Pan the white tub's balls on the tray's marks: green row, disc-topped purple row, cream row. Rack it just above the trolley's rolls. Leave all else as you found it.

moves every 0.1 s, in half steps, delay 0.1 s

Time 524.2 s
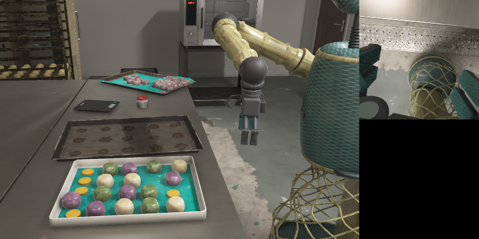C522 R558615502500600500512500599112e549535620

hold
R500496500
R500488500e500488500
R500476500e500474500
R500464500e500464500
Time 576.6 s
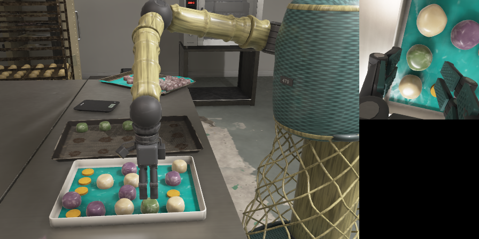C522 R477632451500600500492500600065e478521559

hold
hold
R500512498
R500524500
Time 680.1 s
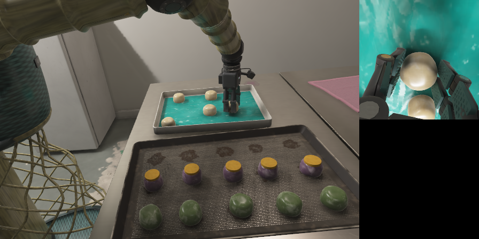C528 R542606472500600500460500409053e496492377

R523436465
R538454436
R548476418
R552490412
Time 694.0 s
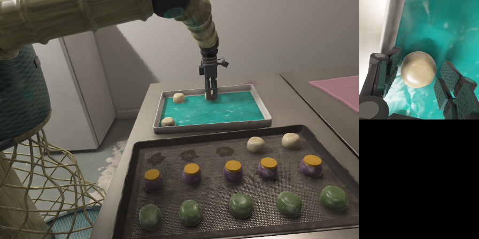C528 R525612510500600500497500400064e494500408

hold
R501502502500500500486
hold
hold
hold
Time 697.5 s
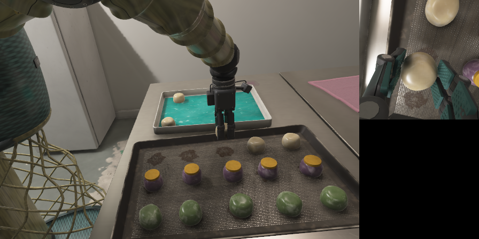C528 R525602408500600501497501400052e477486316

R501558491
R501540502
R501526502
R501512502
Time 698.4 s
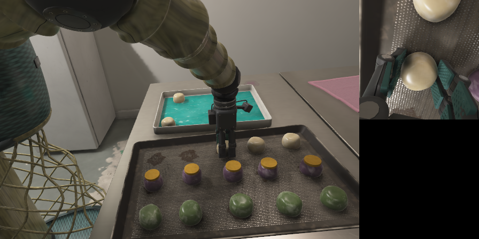C528 R525612407500600500497500400055e478490317

hold
hold
R501496504
R501484504
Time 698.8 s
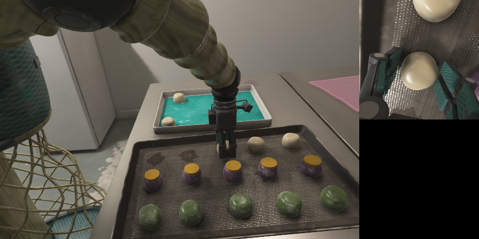C528 R525612407500600500497500400064e478489317

R501462504
R500436506
R494424524
R483430551
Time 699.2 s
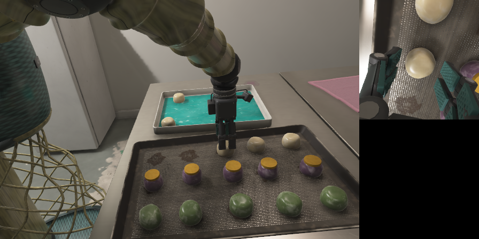C528 R525602408501600501497501400064e476486316

R475450576
R471476592
R466492601e533490571
R466498601e533492575
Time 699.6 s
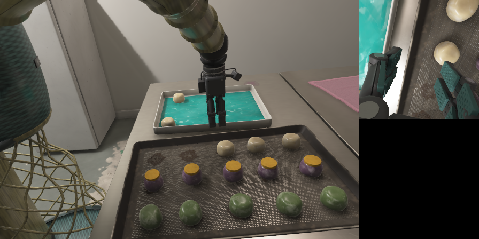C528 R518592427500600500497500400064e481479328

R466500601e533494580
R466498603
R465500603
R465502603
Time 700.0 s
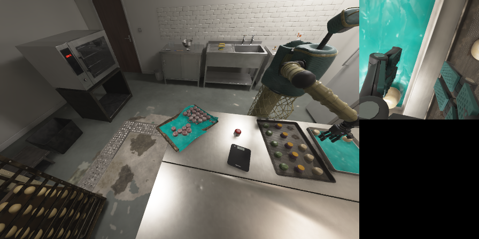C546 R801725397500600500402500521064e703610441

R605502515
R607500514
R607502514
R605504515
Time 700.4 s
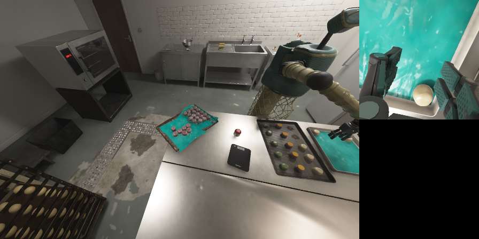C546 R827725401500600500402500521064e726609431

R606504517
R606506517
R607506514
R607508514
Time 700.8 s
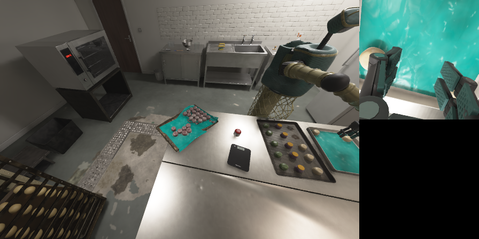C546 R849726405500600500402500521064e746611426

R601508515
R591512515
R569518509
R538524505
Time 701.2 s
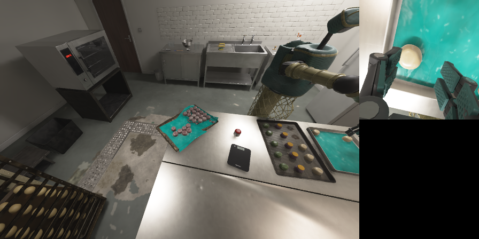C546 R868728409500600500402500521064e764614424

R513520499
R503510498
hold
hold
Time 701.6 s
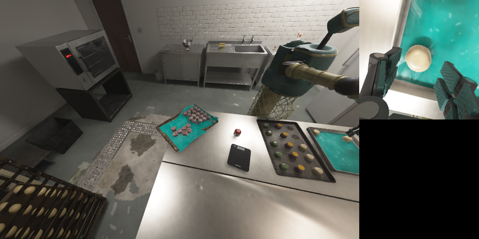C546 R870730409500600500402500521065e766616424

hold
R501512497
R501524497
R502542499
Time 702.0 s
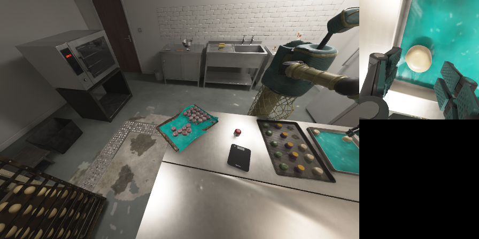C546 R870733409500600500402500521064e766617423

R503554498
R503554498
R502544499
R502530499
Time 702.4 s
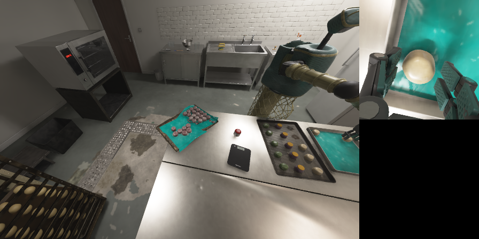C546 R870743409500600500402500521065e768623422

R502520499
R502512499
hold
hold
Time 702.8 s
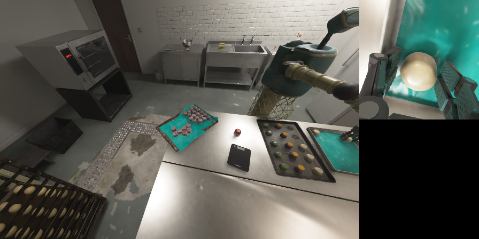C546 R870745409500600500402500521065e769625422

R502502499501502502485
hold
R502504499500500500500
hold
hold
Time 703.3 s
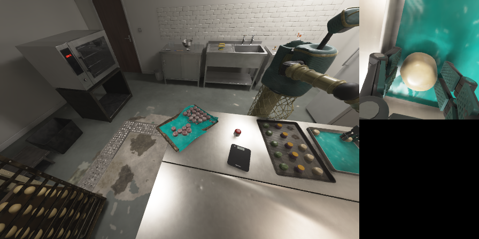C546 R870746409500600500402500522064e769625422

hold
hold
hold
hold
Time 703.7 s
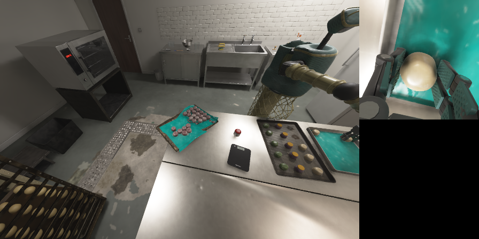C546 R870746409500600500402500522053e769625422

hold
R502488499
R501470497
R494444499
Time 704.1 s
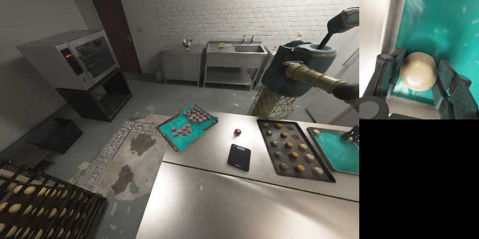C546 R870742409500600500402500522053e768623422

R482426502
R449436505
R414462508
R395484508
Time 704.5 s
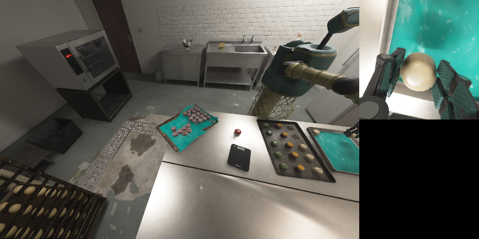C546 R859730410500600499402500522053e755613424

R390492509
R390498511
R391498510
R390500511
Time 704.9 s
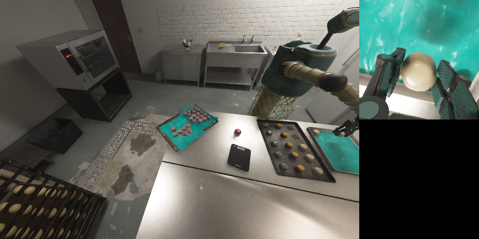C546 R835728412501600499402501522053e733609429

R389502510
R389502510
R390502511
R391502510
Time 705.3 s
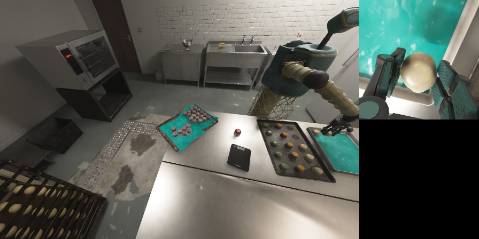C546 R811728415501600500402501522053e711608438

R391504510
R389504510
R390506511
R390506509
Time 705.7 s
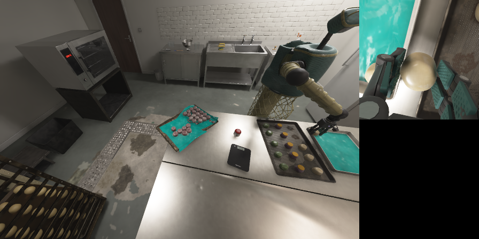C546 R786729417501600500402501522053e689608450

R393512509e409522570
R409534509e430530555
R430558508e454536533
R463566501e483534506
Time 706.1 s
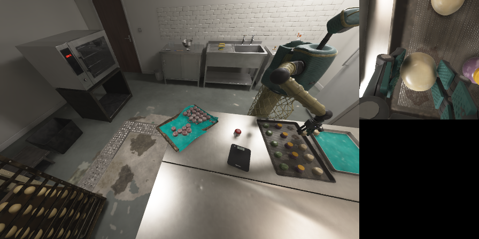C546 R768734419501600500402501522053e676612461

R489560497
R501544497
R502526499
R503512501
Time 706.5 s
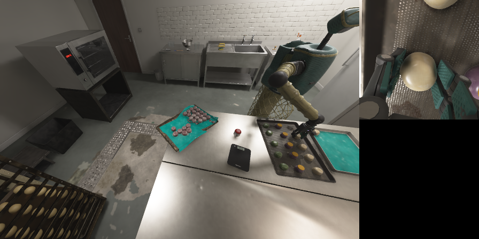C546 R765745419500600500402500522053e675619460

R502504499
hold
hold
R502500499500500500511
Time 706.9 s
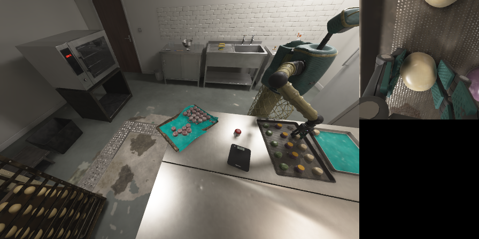C546 R764746419500600500402500522053e675619459

hold
hold
hold
R503500498
R503490498
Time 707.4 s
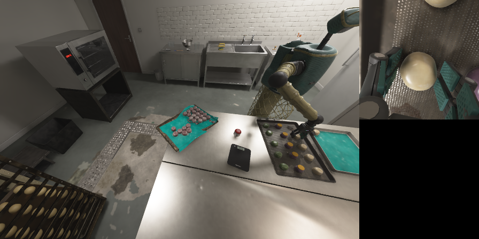C546 R765745419500600500402500522064e675619459

R502474499
R504450500
R512430500
R535424504
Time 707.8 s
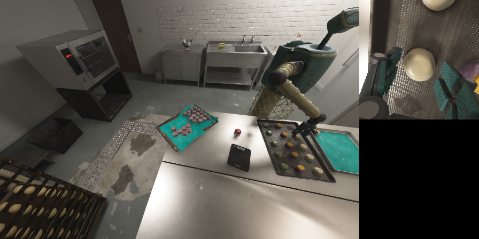C546 R765737419500600500402500522064e674616462

R559434508
R584460512e551472461
R601484515503500501497e570482443
R606498517e581486436
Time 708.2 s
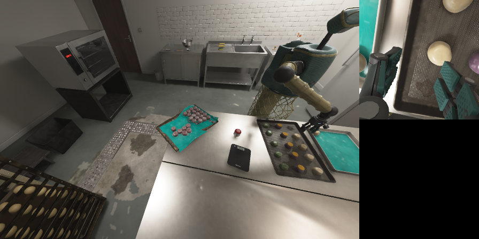C546 R782725423499600500402499522064e684607455

R605500515e587488439
R605504518e585494443
R604508516
R595514514
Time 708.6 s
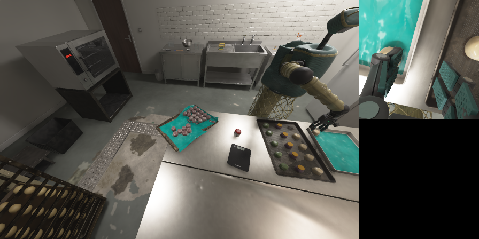C546 R804726427499600500402499522061e704605442

R583518513
R552522508
R523524503
R504516500
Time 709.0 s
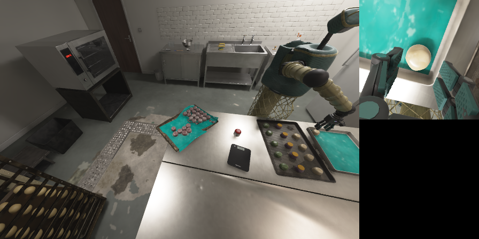C546 R816730429499600500402499522061e716607436

R502506499
hold
hold
R502510499
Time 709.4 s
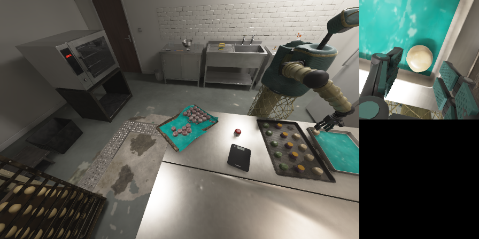C546 R816730429500600500402500522061e716607436

R502524499
R502542499
R502554499
R502552499
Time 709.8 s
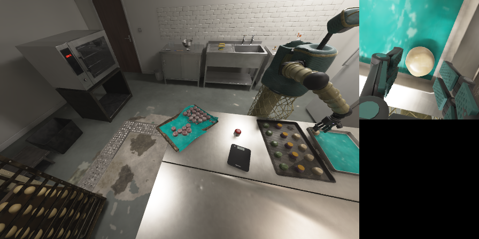C546 R816738429500600501402500522061e718612433

R502542499
R502530499
R500522500
hold
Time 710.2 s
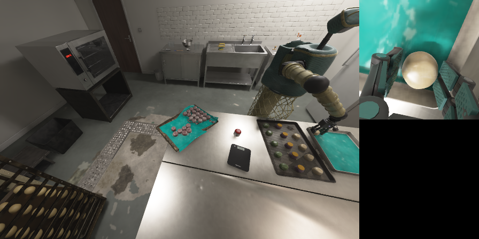C546 R816745429500600501402500522061e720616432

hold
R502502499500500500488
hold
hold
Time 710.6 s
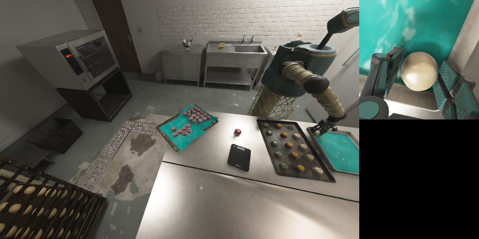C546 R816746429500600500402500522054e720616432

hold
hold
hold
R503488498
R502472499e486486508
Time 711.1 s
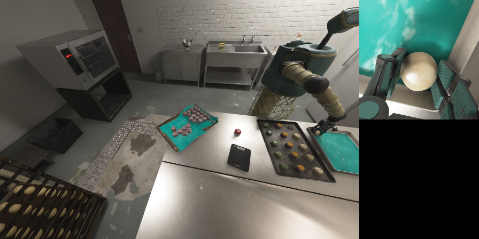C546 R816745429500600500402500522053e720616432

R497448499e477472516
R488432503e468460524
R462434511e443460537
R432454523
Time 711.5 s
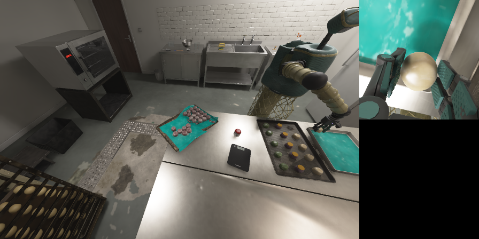C546 R812732430500600500402500522053e712608437

R411476531
R403488534
R400498533
R402504535
